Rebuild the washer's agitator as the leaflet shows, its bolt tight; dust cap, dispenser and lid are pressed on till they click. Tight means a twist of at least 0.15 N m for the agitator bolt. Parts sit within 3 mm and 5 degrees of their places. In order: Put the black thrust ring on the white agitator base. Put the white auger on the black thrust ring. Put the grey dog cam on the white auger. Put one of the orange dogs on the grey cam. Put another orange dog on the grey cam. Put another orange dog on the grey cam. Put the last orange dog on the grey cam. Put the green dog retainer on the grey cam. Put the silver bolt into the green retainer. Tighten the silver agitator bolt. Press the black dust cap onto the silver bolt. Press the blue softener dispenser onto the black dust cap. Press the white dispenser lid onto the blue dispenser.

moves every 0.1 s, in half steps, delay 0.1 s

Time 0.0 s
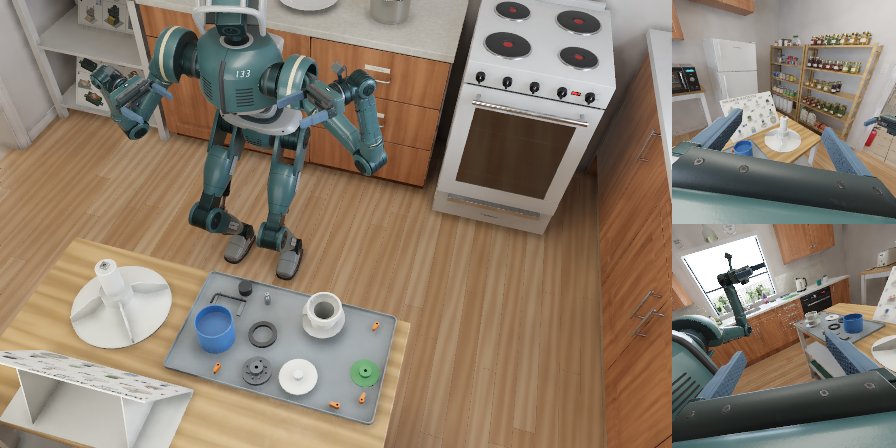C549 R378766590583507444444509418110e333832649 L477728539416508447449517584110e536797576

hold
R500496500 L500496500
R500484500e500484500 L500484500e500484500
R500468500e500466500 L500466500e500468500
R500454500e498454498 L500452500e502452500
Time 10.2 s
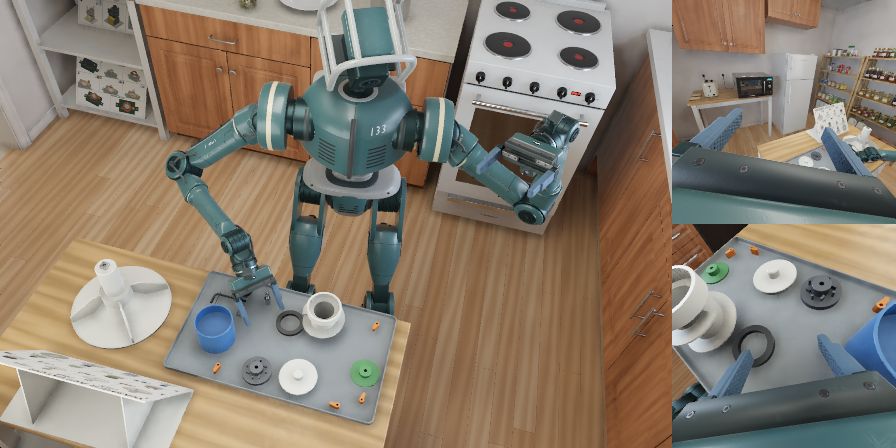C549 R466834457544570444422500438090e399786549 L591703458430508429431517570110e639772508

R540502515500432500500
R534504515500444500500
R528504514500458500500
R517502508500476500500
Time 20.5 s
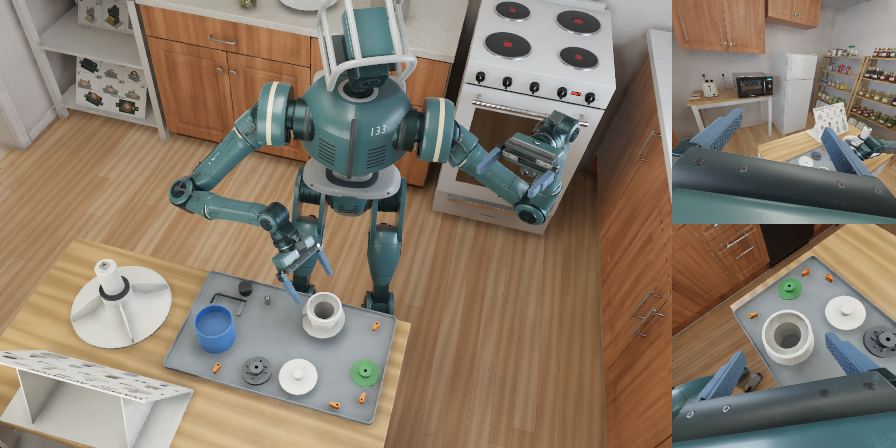C549 R496807463548577458434500425110e408787524 L590703458430508429431517570110e640772508

R500500500
R502504498
R509520491
R517540480
R523550475
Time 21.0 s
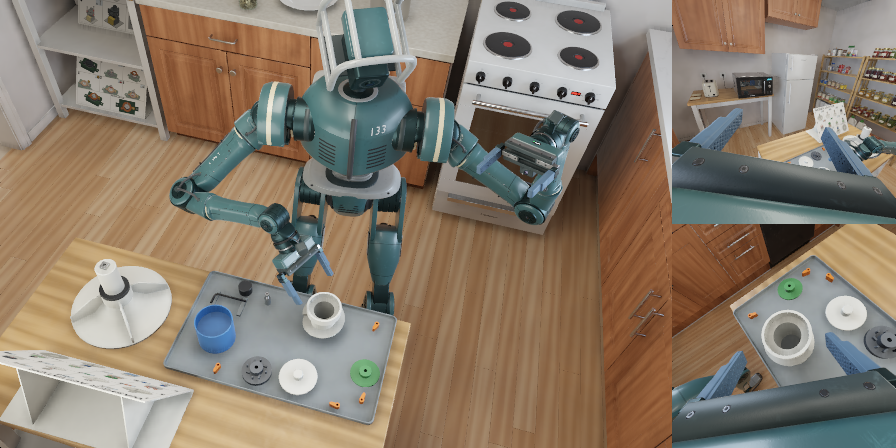C549 R497810462548577458434500425110e410789523 L590703458430508429431517570110e640772508

R526550473
R527546477500500502500
R523538481
R513522490
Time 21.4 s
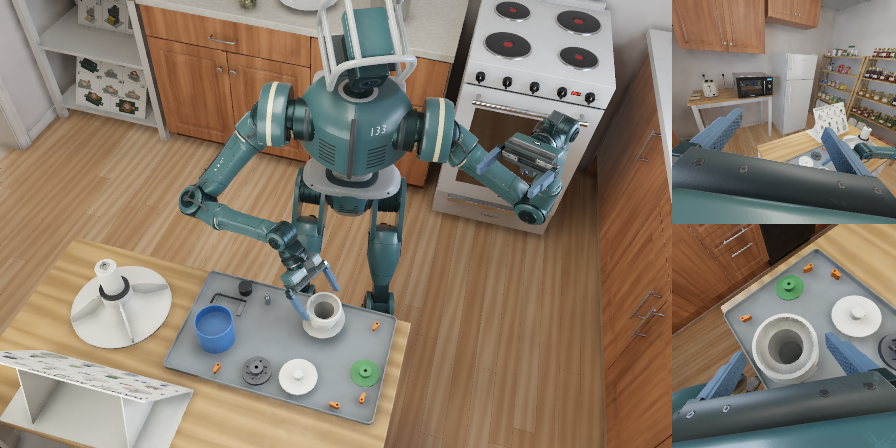C549 R503820456548577458434500425110e416794521 L590703458430508429431517570110e640772508

hold
R500500500
hold
R500500500500500500473
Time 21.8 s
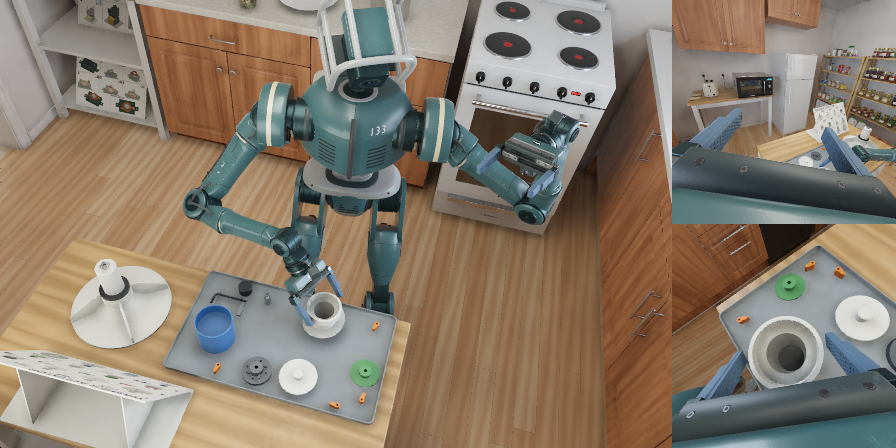C549 R504822455548577458434500425110e417795521 L591703458430508429431517570110e640772508

hold
hold
hold
hold
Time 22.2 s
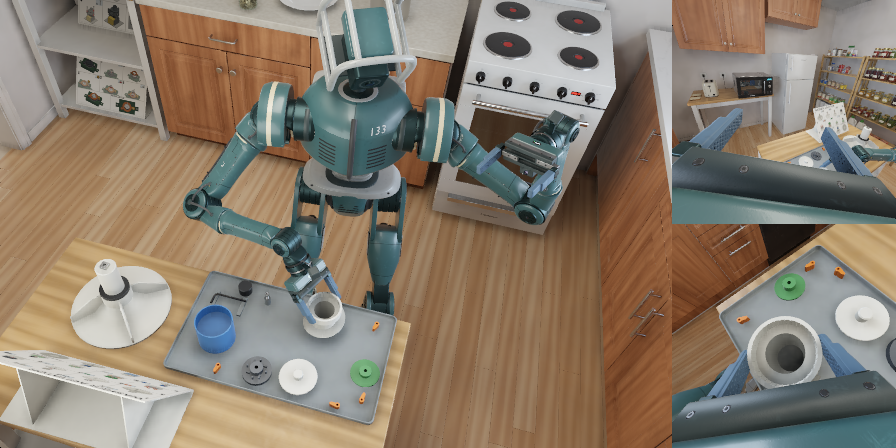C549 R504822455548577458434500425091e417795521 L591703458430508429431517570110e640772508

hold
R498496500
R492472497
R479444491500504500500
R444430481500522500500
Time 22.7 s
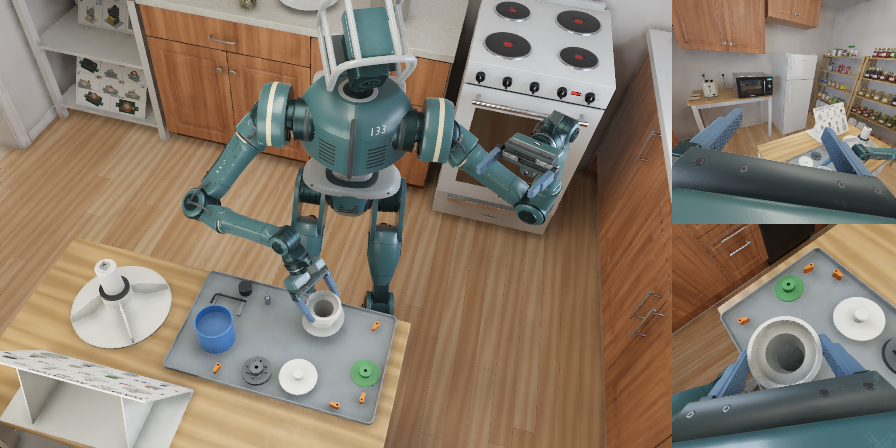C549 R502816455547578458433500425091e416792519 L591703458430508429431517570110e640772508

R407428474500538500500e454460512
R385430471500546500500e447454521
R377432472500546500500
R374436475500544500500
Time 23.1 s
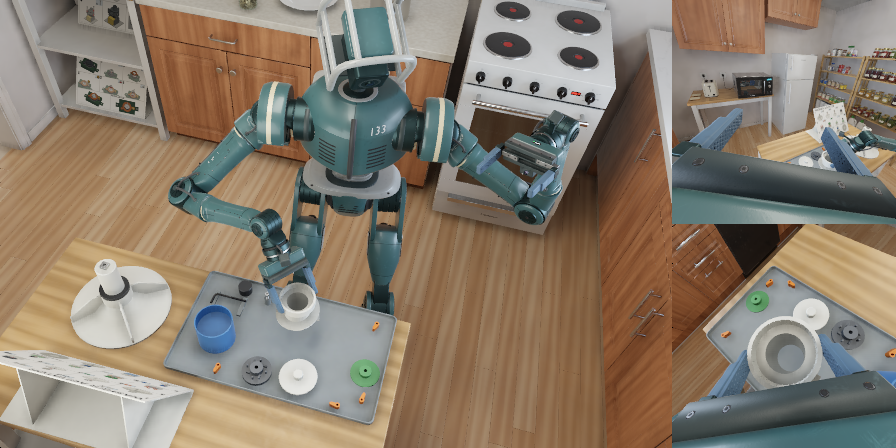C549 R480802449533578446414500448091e406784523 L590703458430508429431517570110e639772508

R372436479500540500500
R371440485500538502500
R370442489500538502500
R370442493500538502500
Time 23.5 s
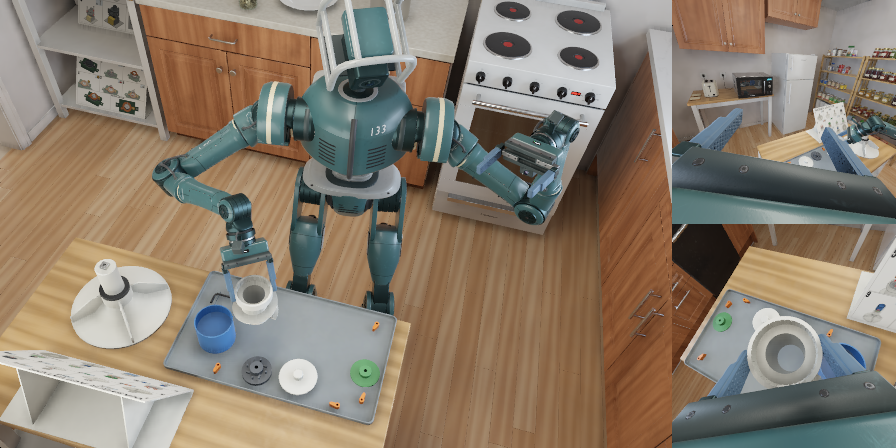C549 R453789446516578439403500475091e396773531 L590703458430508429431517570110e639772508

R369444497500538500500
R368446505500536500500
R367448511500536502500
R365450516500538502500
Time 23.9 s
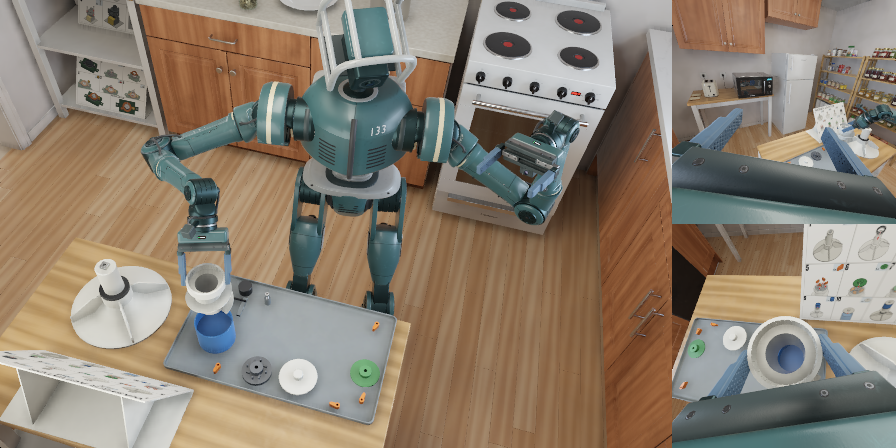C549 R425777447499578437400500501091e389762542 L590703458430508429431517570110e639772508

R366456521500540502500
R365460529500540502500
R368462537500540500500
R367468545500544500500
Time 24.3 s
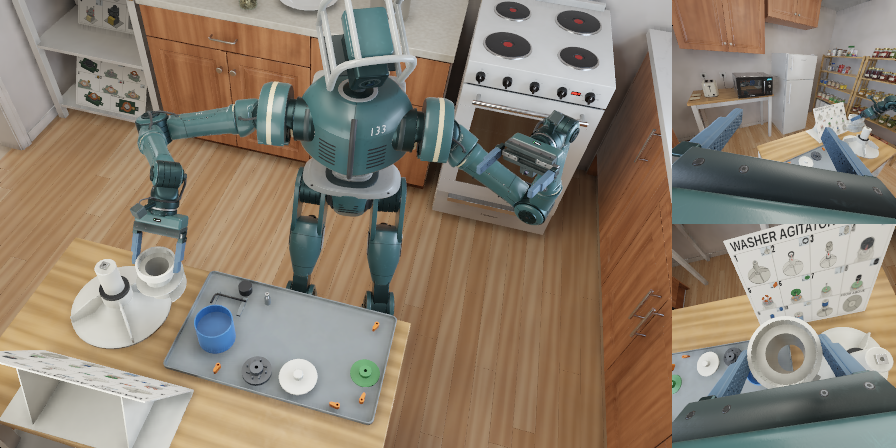C549 R397769453481578440405500530091e386750554 L590703458430508429431517570110e639772508

R366476549500548502500
R372492556500550502500
R381506559500548502500
R406520552500534502500e511448540
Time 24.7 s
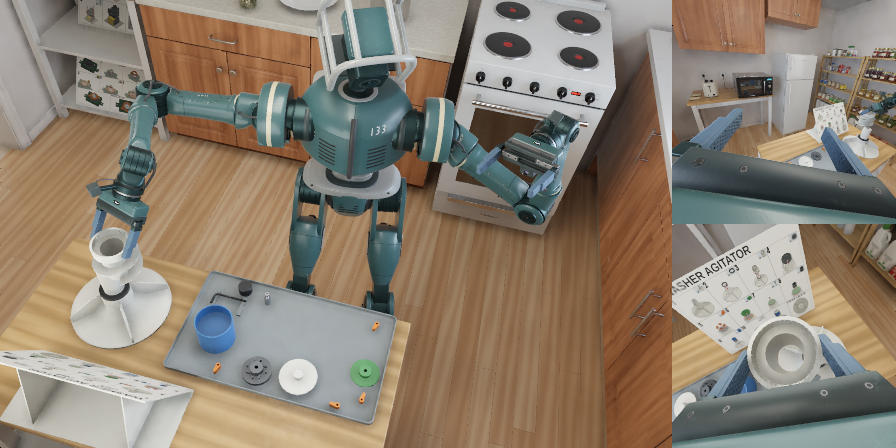C549 R370767464462578450421500561091e387734566 L590703458430508429431517570110e639772508

R434528538
R465520522500504500500
hold
R502500500
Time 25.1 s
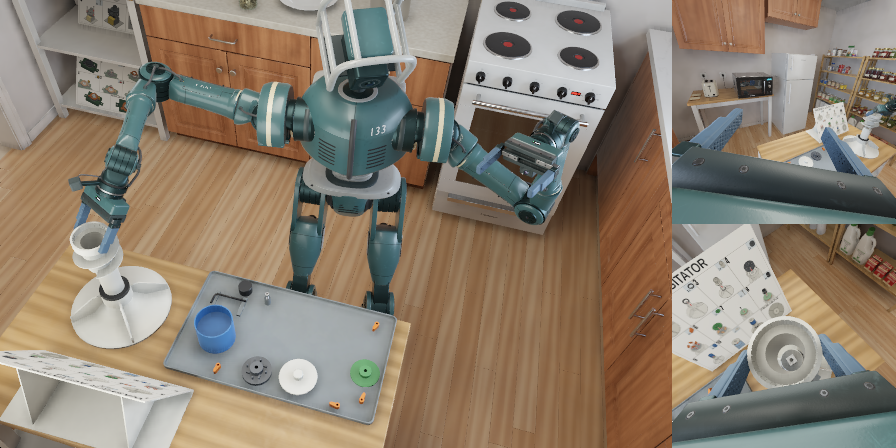C549 R361771469458577452425500566091e388729570 L590703458430508429431517570110e640772508

hold
hold
hold
R500504502
R501508504
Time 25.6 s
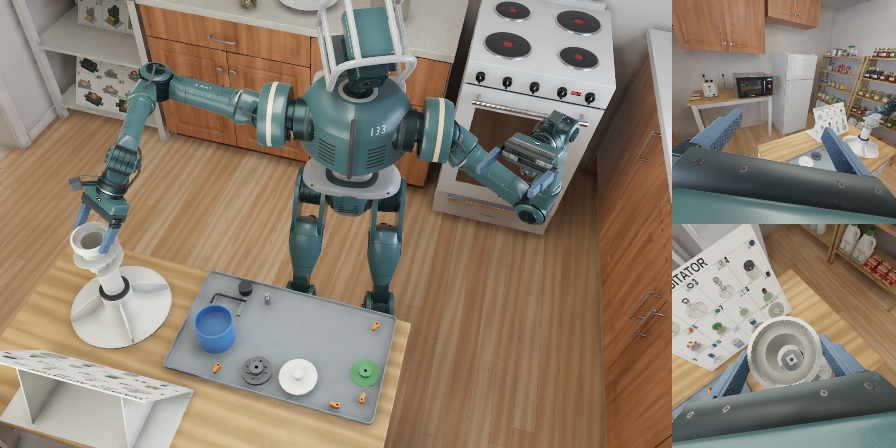C549 R361772469458577453425500566091e388729570 L590703458430508429431517570110e640772508

R501512504
R500516502
R500518500
R500520500502500500500
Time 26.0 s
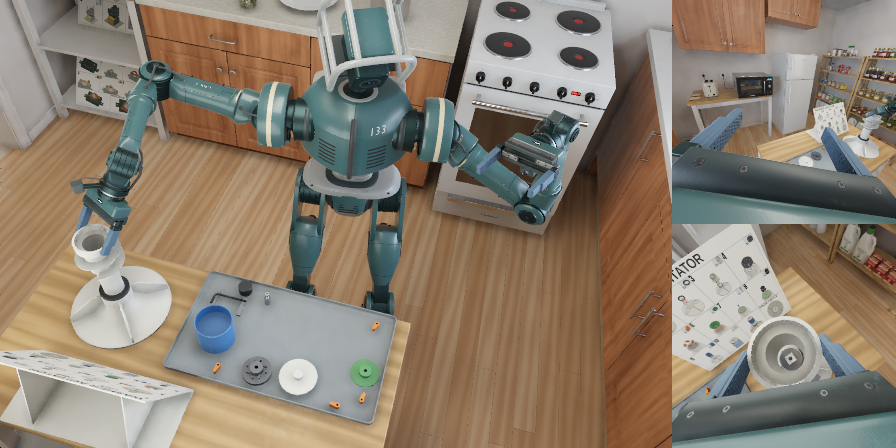C549 R361775470458577453425500566091e388728570 L590703458430508429431517570110e640772508

R502520500
R502524502
R500534502
R500542502
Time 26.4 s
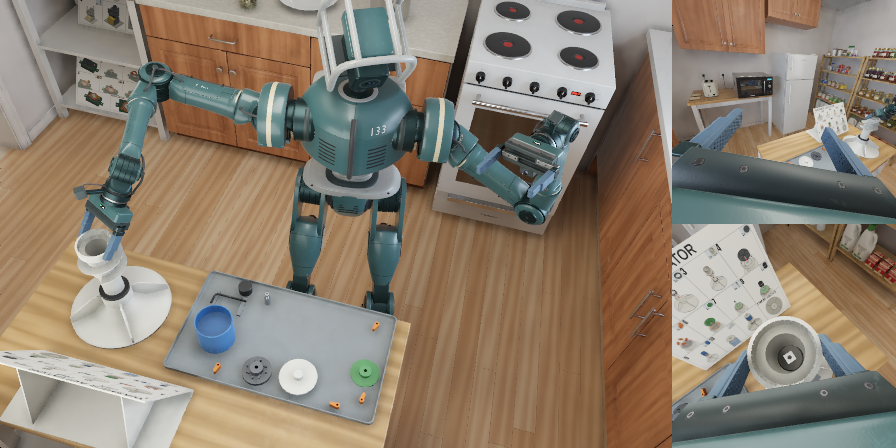C549 R361781470458578453425500566091e388729570 L591703458430508429431517570110e640772508

R500550500
R500552502
R500550502
R500542502
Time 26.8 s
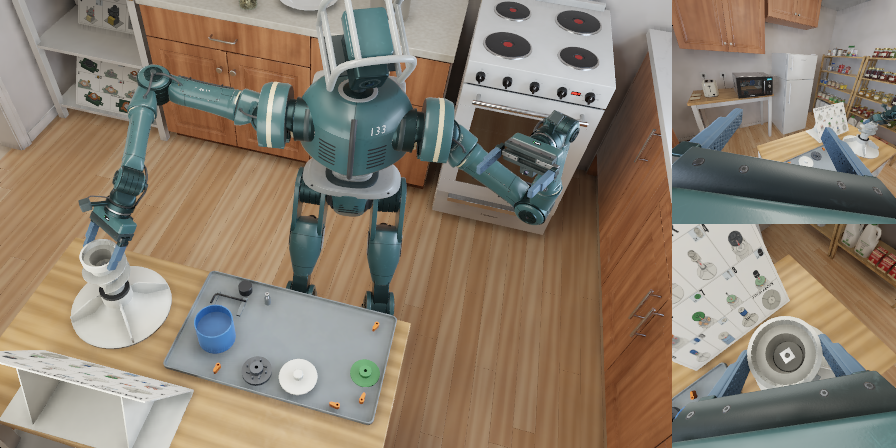C549 R361791470458578453425500566091e387731568 L590703458430508429431517570110e640772508

R502536502
R500532502
R500526502
R500518502
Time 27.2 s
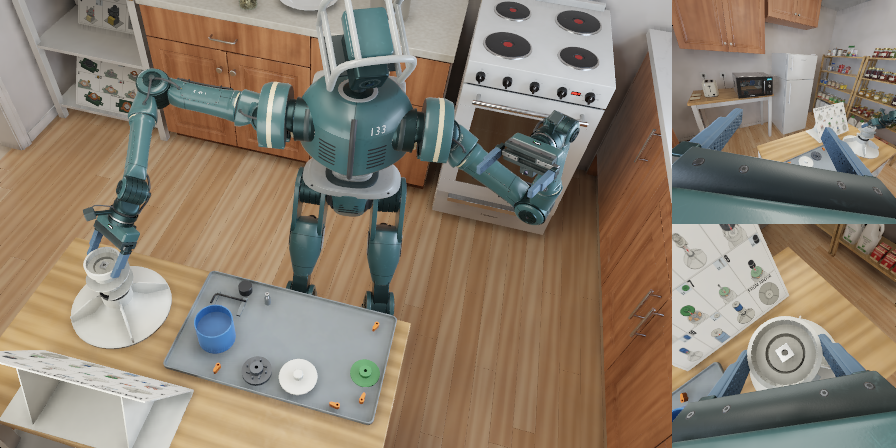C549 R361798470458578453425500566091e387733567 L590703458430508429431517570110e640772508

hold
hold
hold
R500502500502500500514
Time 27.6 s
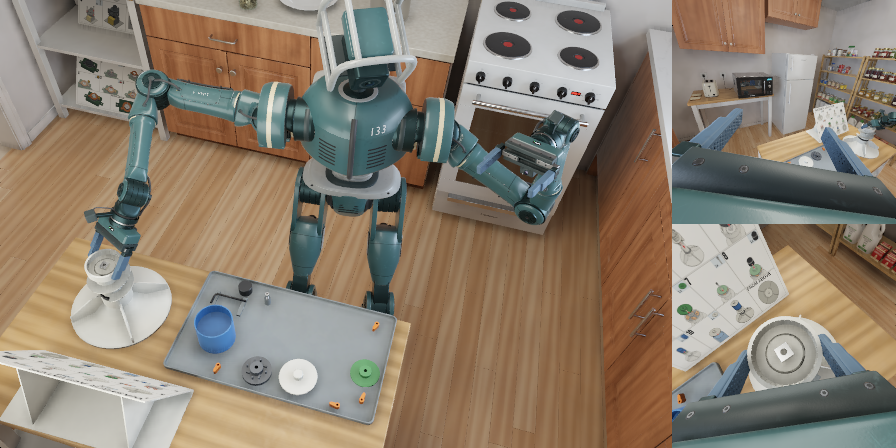C549 R361799470458577452425500566091e387733567 L591703458430508429431517570110e640772508

hold
R502500500
R504494503
R512474514
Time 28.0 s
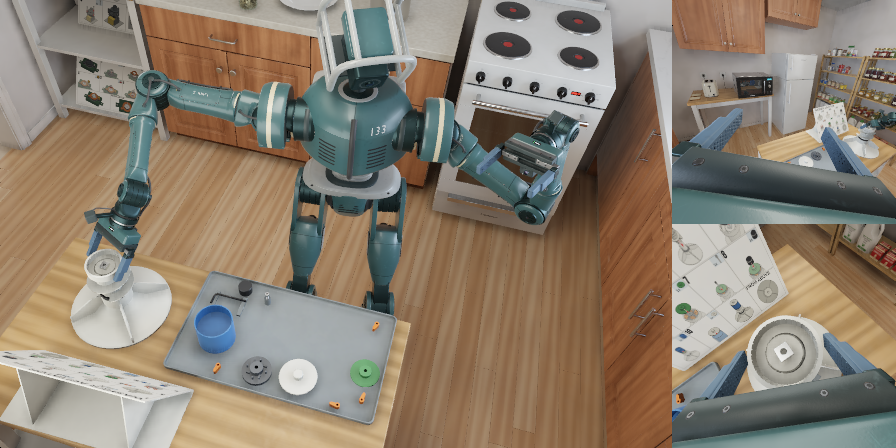C549 R361799470458578453425499566105e387733567 L590703458430508429431517570110e640772508

R527452524500498500500
R554436519498490500500
R580438505498478500500
R602464477500462500500
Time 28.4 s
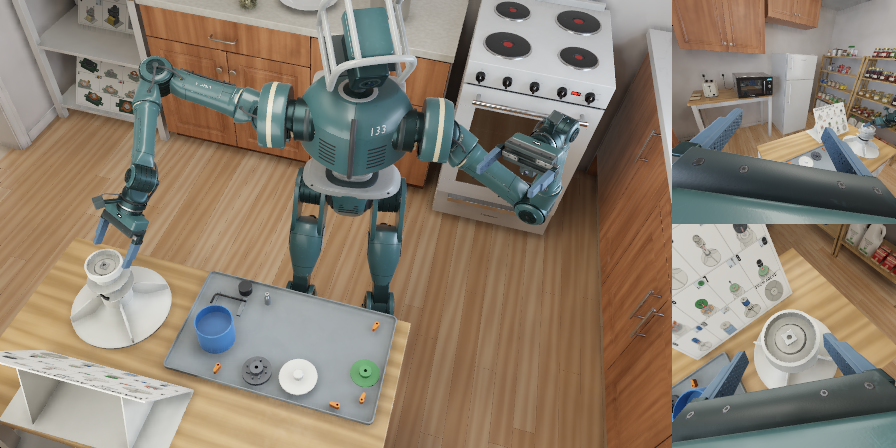C549 R372788473461577449420500560105e390724573 L591703458430508429431517570110e640772508

R617494451500452500500
R623520438498452500500
R620534435498456500500
R617542437498458500500
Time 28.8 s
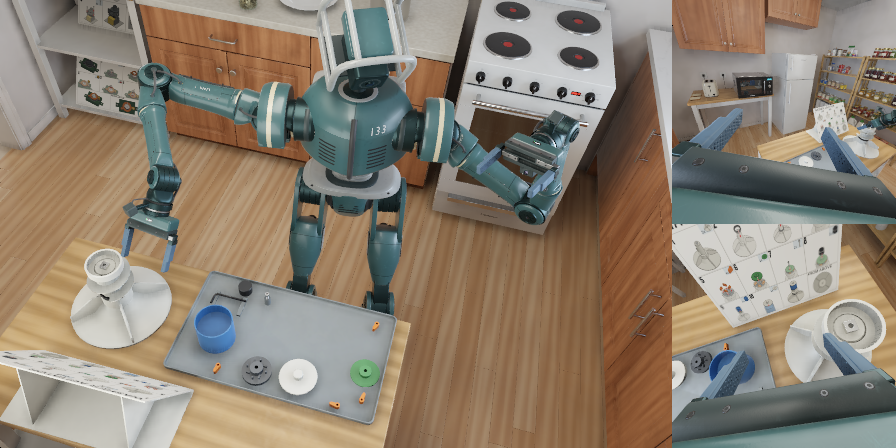C549 R397790462480577439405499531105e387734566 L591703458430508429431517570110e640772508

R613546438498462498500
R611550438498464498500
R611554436498464500500e516614423
R609560438498464500500e526600425
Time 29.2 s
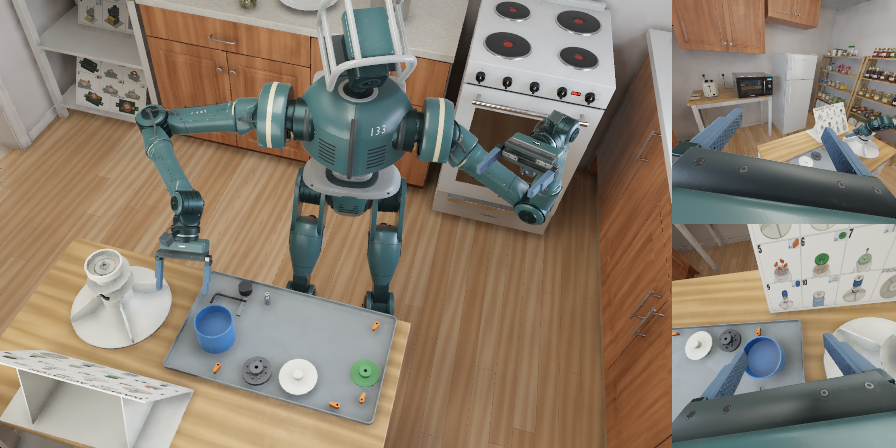C549 R420800449497576435400500504105e387758551 L590703458430508429431517570110e640772508

R607562441498464500500
R604568443496464497500
R602572445496462497500
R593576450498462500500
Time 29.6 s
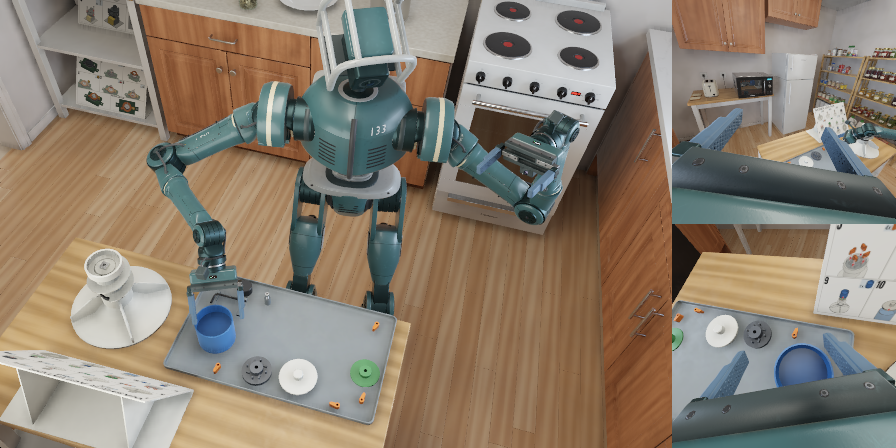C549 R442814436515575436403500477105e396776536 L590703458430508429431517570110e639772508

R587576455498464500500
R567570466498476500500
R546556476
R522532489500498500500
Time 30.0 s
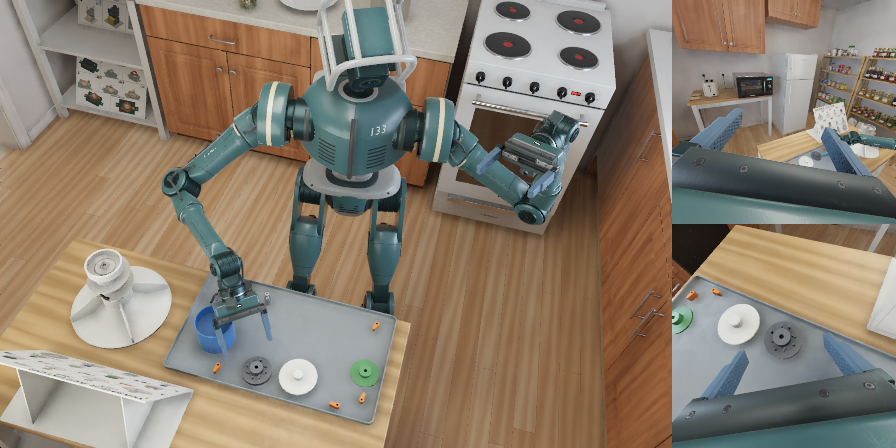C549 R457828428526575439408500460105e405785527 L591703458430508429431517570110e639772508

R506512497
hold
hold
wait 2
R498500500
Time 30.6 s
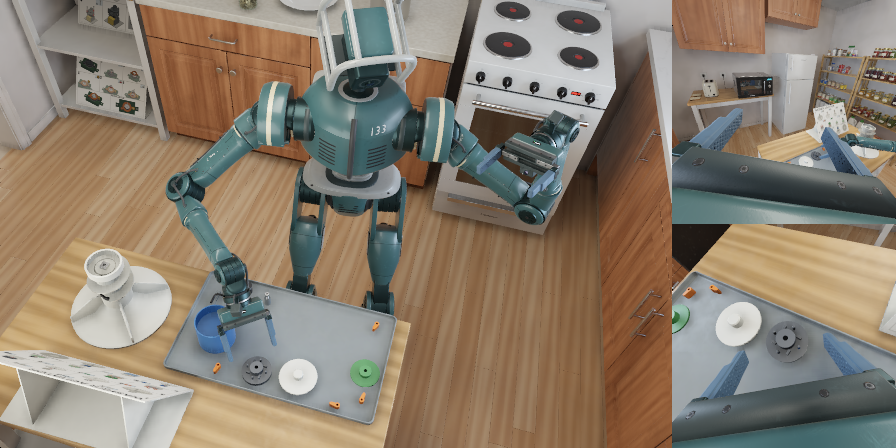C549 R458830428527575439408500460105e406786527 L591703458430508429431517570110e639772508

hold
R498500500
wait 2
R503506494500500500460
R506512489500500498460
R506516487500500498460
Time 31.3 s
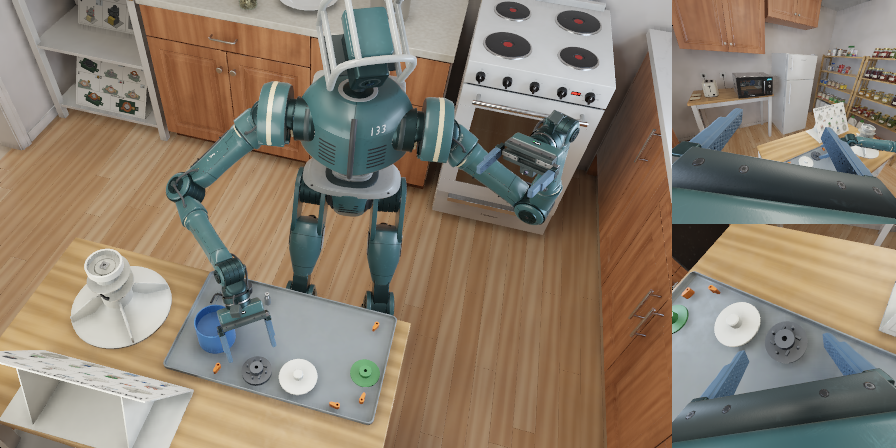C549 R458831427527574439408500460095e407787526 L590703458430508429431517570110e639772508

R506516487500500500460
R508514487500500500460
R508514487500500500468
R506516487
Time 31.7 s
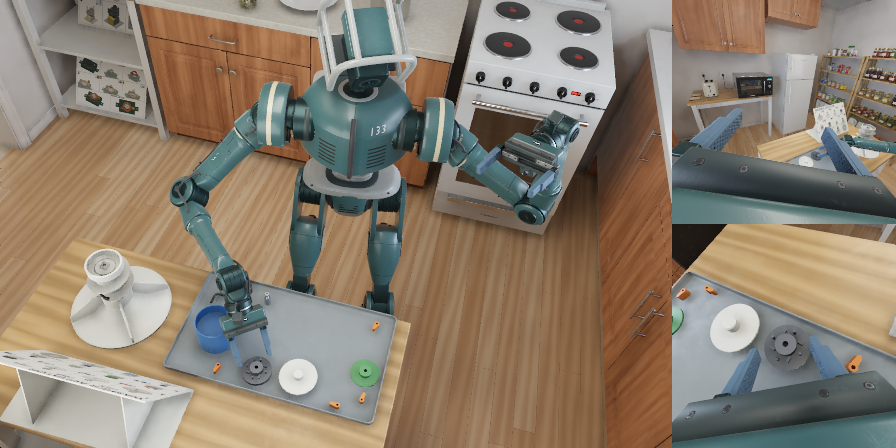C549 R459834424527574439408501460059e409788524 L591703458430508429431517570110e639772508

R506516487
R506516487
R504514488
R503510492
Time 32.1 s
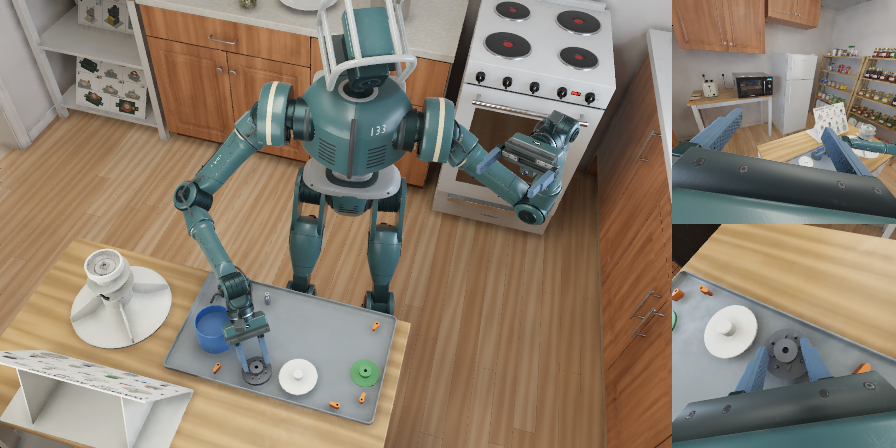C549 R460837421527575439408501460045e412790522 L591703458430508429431517570110e639772508

hold
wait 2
R500500500500500500477
hold
hold
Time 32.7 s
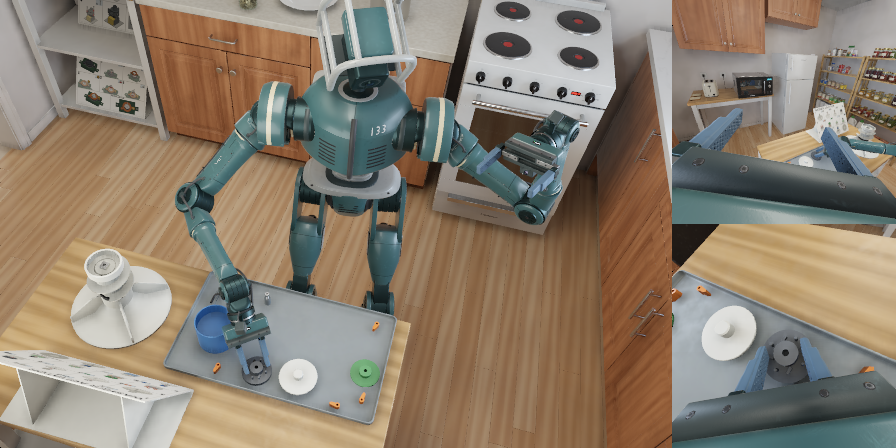C549 R461838421527574439408501460039e412790521 L591703458430508429431517570110e639772508

hold
hold
hold
R498484502
R496456501
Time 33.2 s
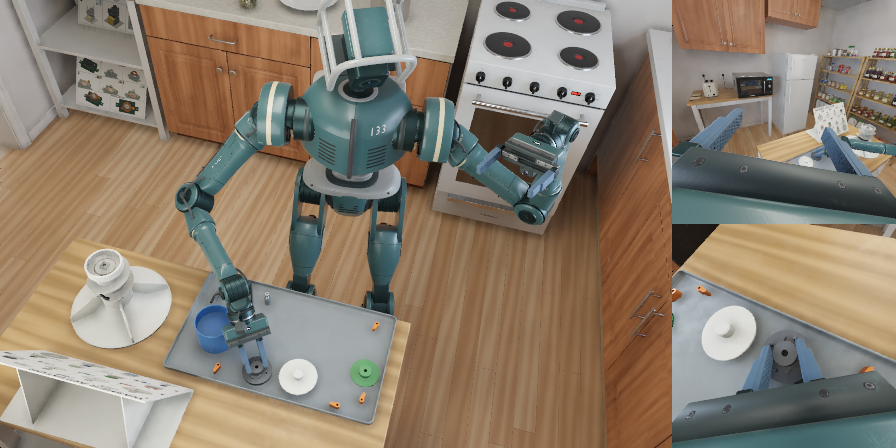C549 R461838421527574439408501460033e412790521 L591703458430508429431517570110e639772508

R481424504498510500500
R462400511500526500500e466466510
R439394520500542500500
R420396528500554500500
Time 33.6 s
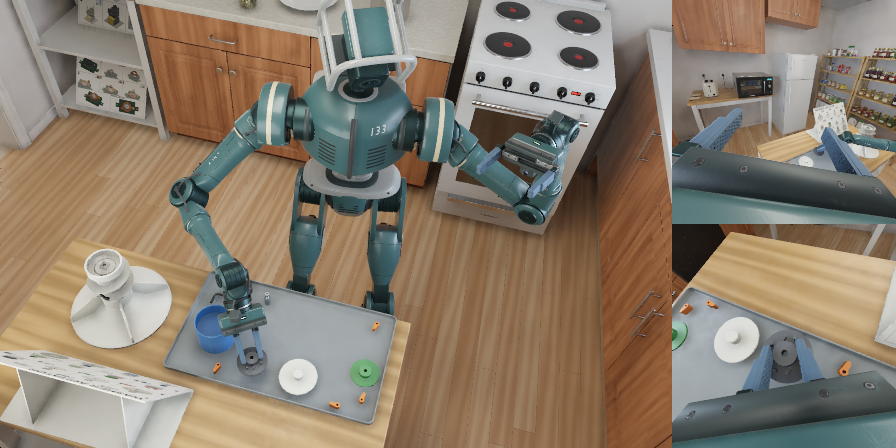C549 R455821423519574436404501472033e406784524 L590703458430508429431517570110e639772508

R407406534500560500500
R396414539502560500500
R387424544502558500500
R383432547500558500500
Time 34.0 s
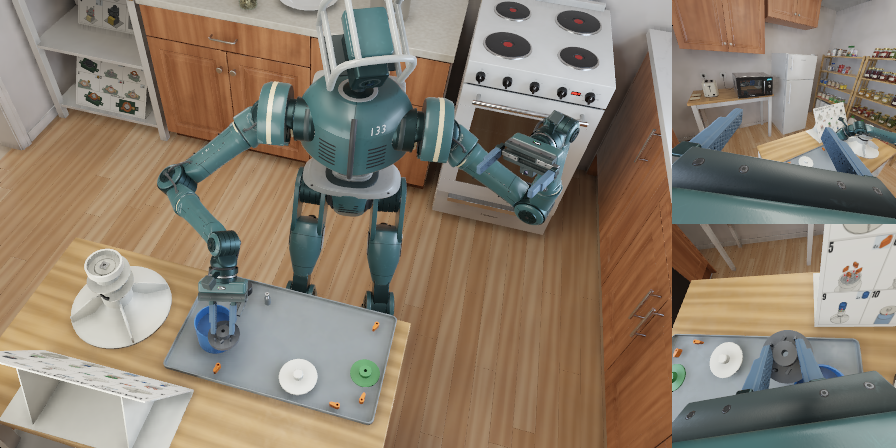C549 R435802430492575434401501513033e399777529 L591703458430508429431517570110e639772508

R380442551500558502500
R378450554502560502500
R374458556502562500500
R371464558502562500500
